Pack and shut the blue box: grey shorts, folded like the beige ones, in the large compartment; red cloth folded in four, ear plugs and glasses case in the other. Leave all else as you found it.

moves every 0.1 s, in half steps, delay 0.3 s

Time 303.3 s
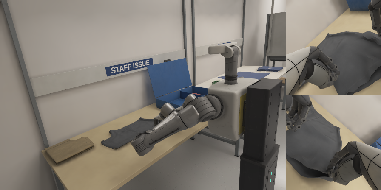C517 R557671599497600502425497566000t518548632i526560635m506560635r489556632e653640626 L519671573498600503553503416000t519447630i527441635m506446632r489445632e485643478

Rt502521490 Lt499507502i499502500
Rt502521490 Lt499507502m500496502
Rt502521490 Lt499506502i500499500r500498500
Rt502521490 L502500498t499508501i500494500m500495501r500493500
Rt502521490 L501500496502502502500t499507501r500493500
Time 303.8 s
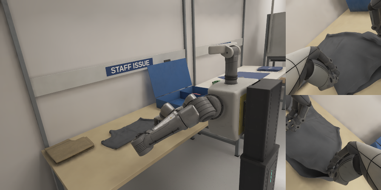C517 R557671599497600502426496567000t518548632i526560635m506560635r489555631e653640626 L519671573498600503553504415000t518453632i526442636m507443634r489444632e485643478

Rt502521490 L501500496i500495500m500495500r500494500
Rt502521490 L501502496502502502500t499504501i499496500m500496500r500495500
Rt502521490 L504504497t499504501i499496500m500496500r500496500
Rt502521490 L504506497502502500500t499504501i499496500m500495501r500495500
Rt502521490 L503506495502502500500m500497500
